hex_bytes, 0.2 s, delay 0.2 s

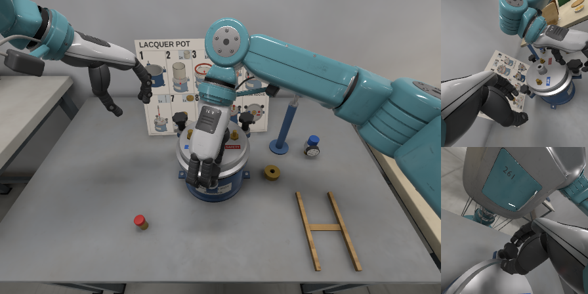R -18 337 224, -1 100 0, -42 0 -91, 45, tips 15 17 124, 21 77 125, 4 77 125. L -177 248 322, 0 100 0, -70 0 -72, 42, tips 15 -18 125, 21 -75 125, 4 -75 125. Base. Head 0 50. Camera 1281, 0 77 64, 100 0 0

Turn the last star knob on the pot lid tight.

7FD8068037F58017D4889800800800800800800800800800800800800800800800901800800800800800800800800800800800800800800
